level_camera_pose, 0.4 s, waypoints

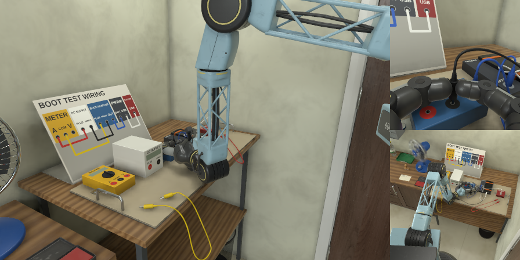R -81 385 996, -49 3 87, 87 -3 50, 3, tips 0 -16 157, 30 95 176, 0 10 160, -30 95 176. Base. Camera 452, 0 32 95, 100 0 0
R480596499451503587587497550003t500500500i500500500m500500500r500500500 B500500500

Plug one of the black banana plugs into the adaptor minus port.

R480597499451503587587497550000t500513492m500478485
